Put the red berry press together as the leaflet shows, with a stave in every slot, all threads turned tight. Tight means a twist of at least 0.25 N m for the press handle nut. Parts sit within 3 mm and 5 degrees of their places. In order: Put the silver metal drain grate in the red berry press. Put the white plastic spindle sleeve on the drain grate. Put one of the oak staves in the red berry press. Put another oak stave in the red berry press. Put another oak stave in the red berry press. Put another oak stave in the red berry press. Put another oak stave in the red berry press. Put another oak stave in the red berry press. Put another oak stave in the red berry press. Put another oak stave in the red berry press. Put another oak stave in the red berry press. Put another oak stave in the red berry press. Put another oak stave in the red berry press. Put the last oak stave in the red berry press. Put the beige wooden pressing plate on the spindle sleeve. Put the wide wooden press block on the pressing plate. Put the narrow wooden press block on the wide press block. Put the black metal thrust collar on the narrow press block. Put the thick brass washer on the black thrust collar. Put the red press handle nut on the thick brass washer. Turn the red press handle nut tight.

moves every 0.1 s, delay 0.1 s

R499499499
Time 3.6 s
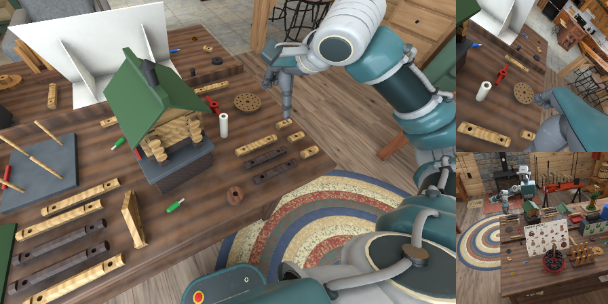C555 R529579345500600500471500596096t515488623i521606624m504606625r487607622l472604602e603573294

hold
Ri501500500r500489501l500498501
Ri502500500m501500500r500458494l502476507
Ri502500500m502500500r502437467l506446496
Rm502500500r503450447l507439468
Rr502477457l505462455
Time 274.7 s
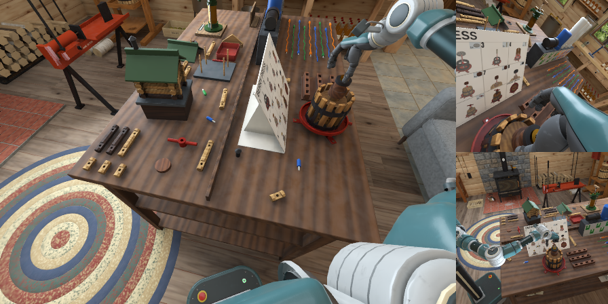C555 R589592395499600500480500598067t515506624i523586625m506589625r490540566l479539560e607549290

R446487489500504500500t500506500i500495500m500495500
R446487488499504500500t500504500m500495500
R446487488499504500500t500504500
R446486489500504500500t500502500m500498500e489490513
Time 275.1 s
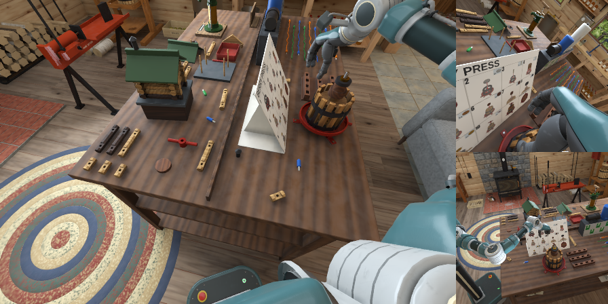C555 R567587391499600499486501599052t515513624i523579625m506580625r490540566l479539560e606547291

R446486489500504500500t499500500e486488516
R446486488500504500500t500502500i500499500m500499500e484487517
R446488488500504500500t500506500i500496500m500497500r500501498l500501498
R446490489500504500500t500501500i501500500m500500501r500501500l500501500
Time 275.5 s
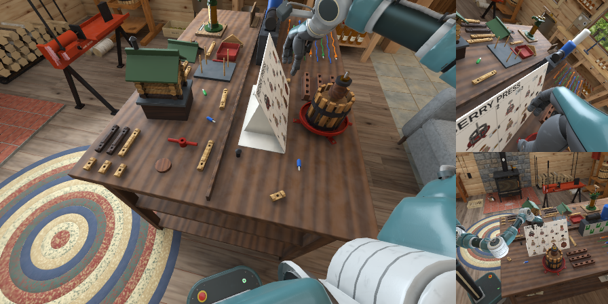C555 R545581387499600500492500600048t515515624i523578625m506578625r490540566l479539560e601542297

R445494489500504500500m500501500
R445498488500504500500i500502500r500500501l500499501e473488522
R445504488500504500500e470489522
R446510489500504500500e468492522
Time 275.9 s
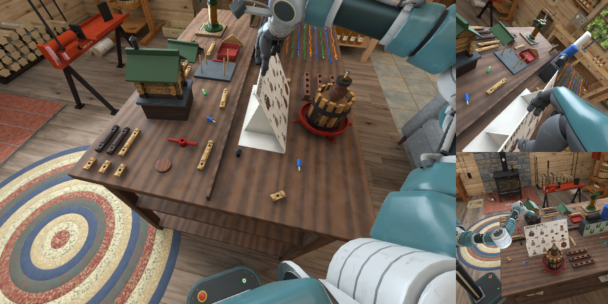C555 R522580382499600500498500600048t515516624i524578625m506578625r490541566l479539560e592537306

R449518489500504500500
R451523490500504500500
R454528490500504500500
R456532490500503500500e464507519
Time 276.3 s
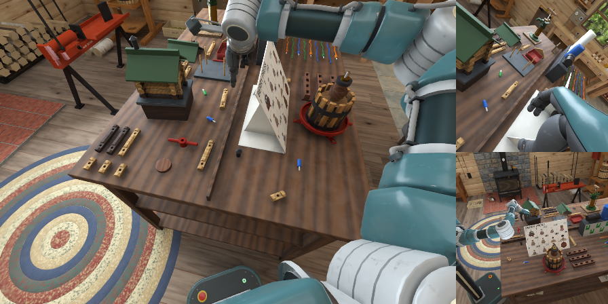C555 R501588379500600500504500600048t515515624i523579625m506578625r490540566l479539560e578535315

R459536491500503500500e464509517
R461538492500504500500e462513516
R462540492500504499500e460518515
R462540491500504500500e459520513
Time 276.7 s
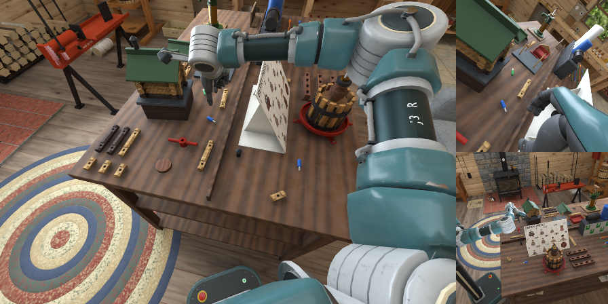C555 R484604375500600499510501600048t515515624i523579625m506578625r490540566l479539560e562538323

R462540491501504500500e460521510
R463539492501504500500e458523508
R463539492500504500500e458524505
R463540491500504500500e457525502
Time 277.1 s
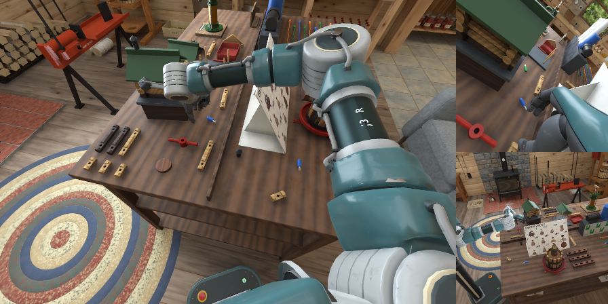C555 R468621372500600499516501599048t515515624i523579625m506578625r490540566l479539560e545547328

R464541491501504500500
R466540493501504500500
R477537494500503500500
R489531496500502500500
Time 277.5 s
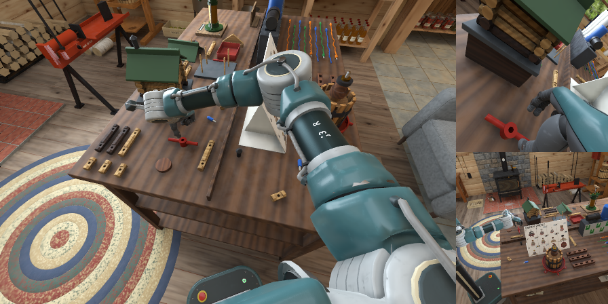C555 R454637370500600499521501598048t515515624i523579625m506578625r490540566l479539560e528558328

R497519498
R499507499
hold
hold
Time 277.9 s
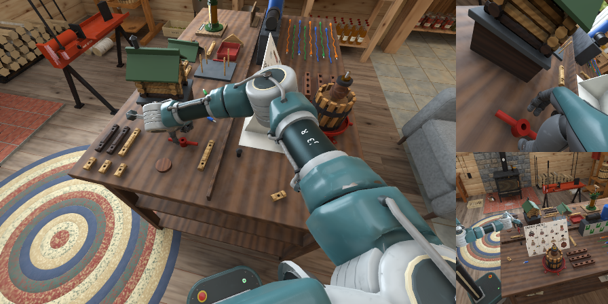C555 R453644369500600499522501597048t515515624i523579625m506578625r490540566l479539560e523564326

hold
hold
R500499500
Re497498500
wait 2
R500500499
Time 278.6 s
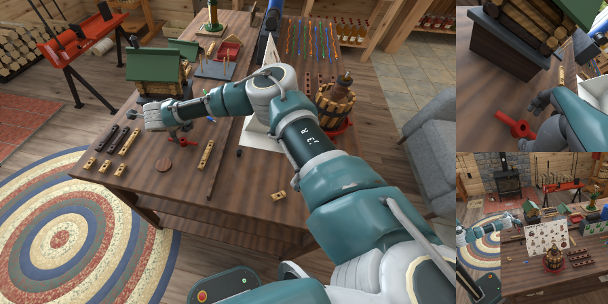C555 R453644370500600499522501597048t515515624i523579625m506578625r490540566l479539560e523563327

R500501499
R500505498
R500511498501500500500
R500515498
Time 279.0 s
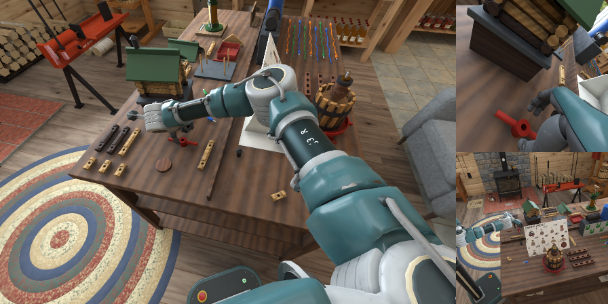C555 R453646370500600499522501597048t515515624i523579625m506578625r490540566l479539560e523564327

R500515498t500502500i500498500m500499500
R500513498t500505500i500495500m500495500
R500511499t500505500i500495500
R499507499500499500500t500505500i500495500m500495500
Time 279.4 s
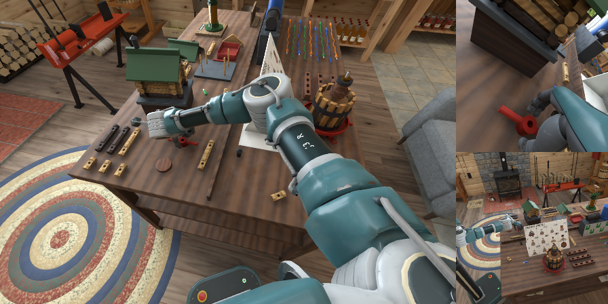C555 R453652369500600500522500597042t515518624i523575626m506576625r490540566l479539560e522568326

Rt500504500i500495500m500495500
Rt500504500i500495500m500495500
Rt500504500i500495500m500495500
Rt500504500i500495500m500495500
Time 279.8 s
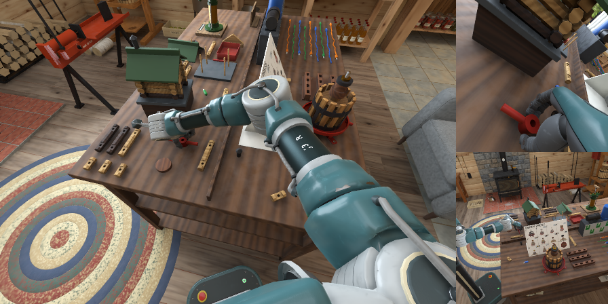C555 R453653369500600500521500598031t515523625i523569626m506569625r490540566l479539560e522569325

Rt500505500i500494500m500495500
Rt500505500i500497500m500501500
Rt500507498i500497499m500497499r500500499
Rt501516495i499493497m500493497r500500497l501501498
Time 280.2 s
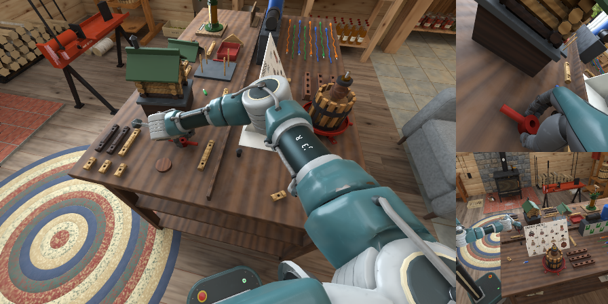C555 R453653369500600500522500598026t515525625i524566626m506567626r490540566l479539560e522569325

Rt501516495i499492497m500492497
R500498499t502516496i499491498m500491497r500500497l501500497
R500487499r500500497l501500497
R502471500500499500500e507480504
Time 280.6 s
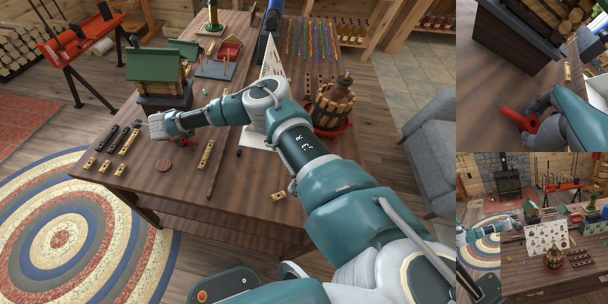C555 R453653369500600500522500598023t515527624i524565625m507566625r490540563l479539557e522569325

R511459501500497500500t502518495m499491497r500500497l500500498
R524454503501494500500t502521494i498490497m499490496l500500498
R532454505500493500500t502523493m499489496r500501497l500500498
R535454506500493500500t502522493i498489497l500501498
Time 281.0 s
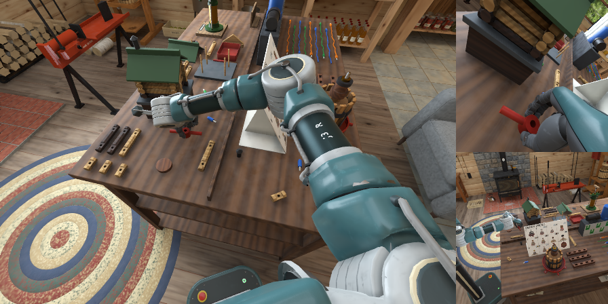C555 R460637371500600501516499599023t515528624i524564626m506566625r490540560l479539554e531560328

R535455505500493500500r500501498l500501498e541471499
R535456505500493499500i498489496r500501498e543471495
R535456505499493499500e542474492
R535456505499494500500r499501499l500501499e542477489
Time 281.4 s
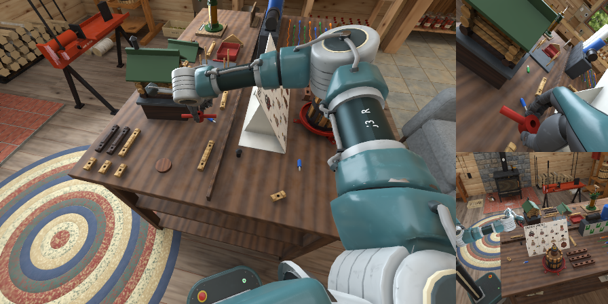C555 R475619373501600500506500600023t515528624i523564625m506566625r490542557l479540552e549547327

R535456505500494500500
R535456505500493500500
R535456506500493500500
R536457506500493500500
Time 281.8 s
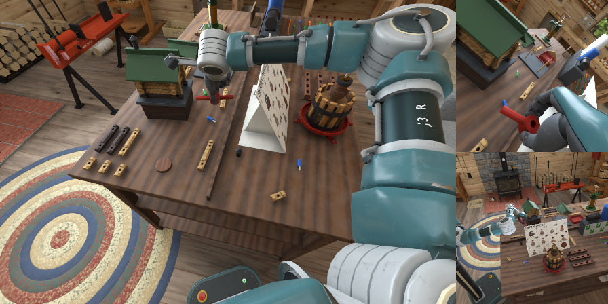C555 R490600376500600500496500600022t515528624i523564625m506566625r490542556l478541551e566539322

R539460506500493500500e535489480
R542463506500493500500e534492479
R545468507500493500500e532496479
R548473508500493500500
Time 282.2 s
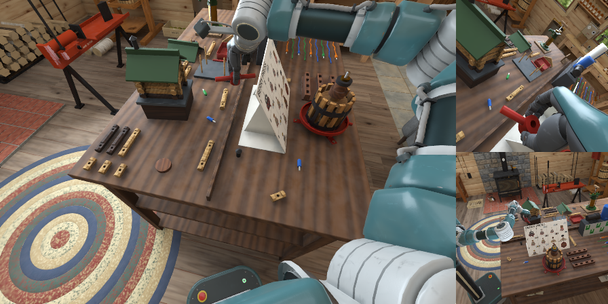C555 R507585379500600500486500599022t515528624i523564625m506566625r490542556l478541551e581534313

R551479508500494499500
R552484508500494499500
R553489508500493500500
R554494508500493500500
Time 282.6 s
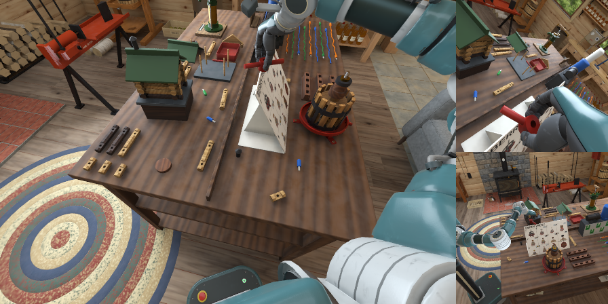C555 R528577383501600500477500597022t515528624i523564625m506566625r490542556l478541551e594537304

R554499509500493500500e520508480
R554502509500493499500
R554503509500493499500
R554504508500493500500
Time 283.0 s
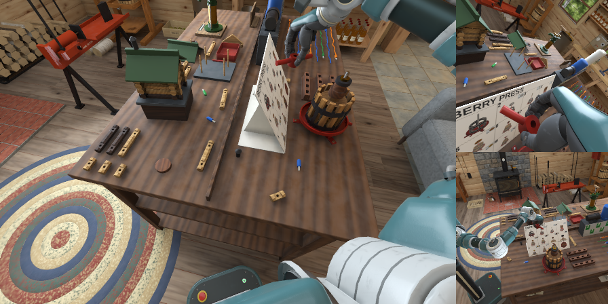C555 R551577387501600500467500594022t515528624i523564625m506566625r490542556l478541551e602541296

R554503508501493500500
R555503508501493499500
R554503508500493499500
R554504509500493499500
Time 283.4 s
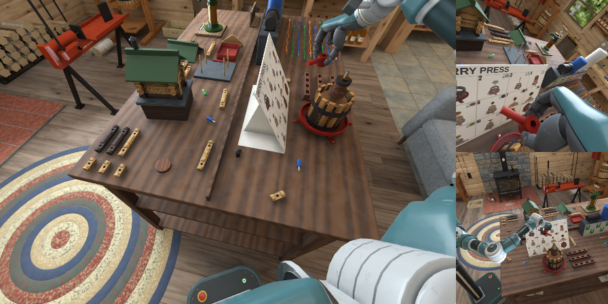C555 R575579392501600500458500591022t515528624i523564625m506566625r490542556l478541551e606545291

R553504509500493500500e492499510
R552504508501494500500e490497513
R540509505501495499500
R523516502500496499500t501522493m500488495r500501499
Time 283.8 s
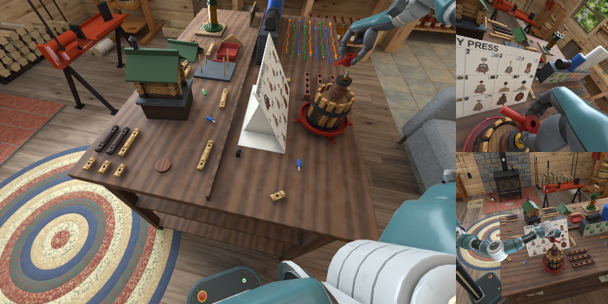C555 R597582396500600500450500586022t515528624i523564625m506566625r490542556l478541551e603545294

R509514500500497499500
hold
hold
hold
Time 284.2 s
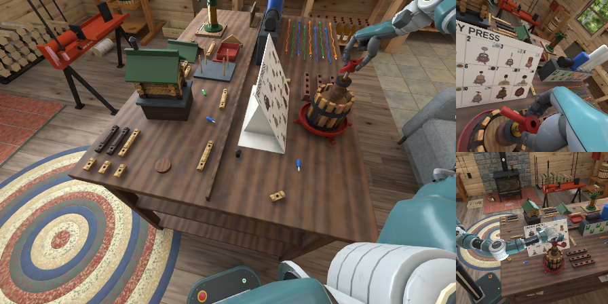C555 R601587396501600500446501584022t515528624i523564625m506566625r490543556l478541551e602547297

hold
R499499498
hold
R498499497
hold
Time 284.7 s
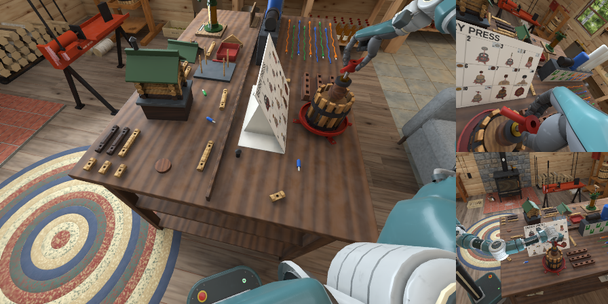C555 R601587396501600500447501584022t515528624i523564625m506566625r490543556l478541551e602547297

hold
hold
R497500498501500499500
R496501498501500497500
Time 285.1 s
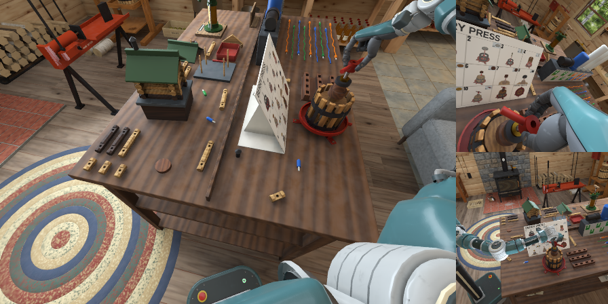C555 R601587396501600500447501585022t515528624i523564625m506566625r490543556l478541551e602547297

R497502497
R499501498
R499502498
R499502498
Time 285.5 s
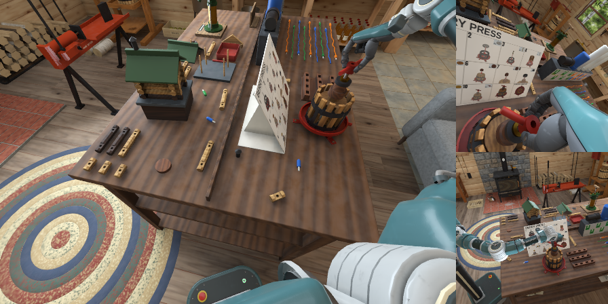C555 R601589396503600500447502585022t515528624i523564625m506566625r490543556l478541551e603547296

R499503498
R499504497
hold
hold
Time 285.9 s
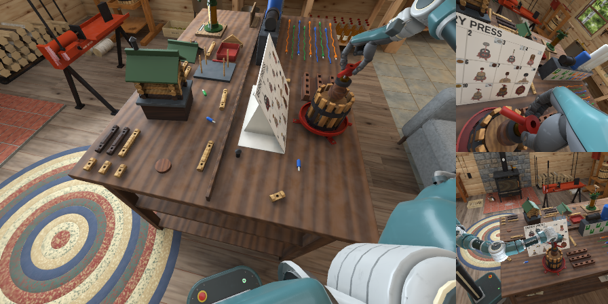C555 R601591396503600500447501584022t515528624i523564625m506566625r490543556l478541551e603548296

R499498498
hold
hold
R498500498
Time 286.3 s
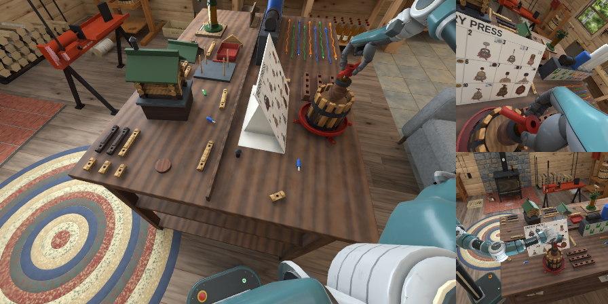C555 R601591396503600500447501585022t515528624i523564625m506566625r490543556l478541551e603548295

R498501498500502500500
R499501498500513500500
R499499498501525500500i499491498
R499500498501534500500
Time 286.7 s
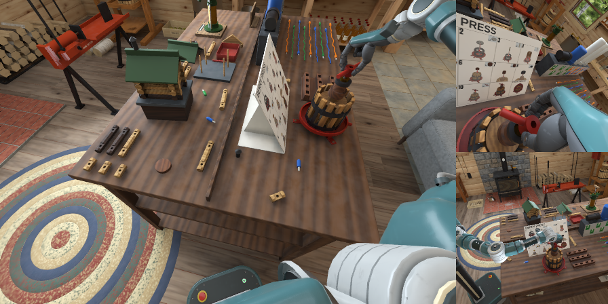C555 R601591396503600500457501590022t514528624i523564625m506566625r490543556l478541551e604548294

R499500498501540500500
R499500498501543500500
R499500499501545500500t505521493i498490497e497494502
R499500499501545500500
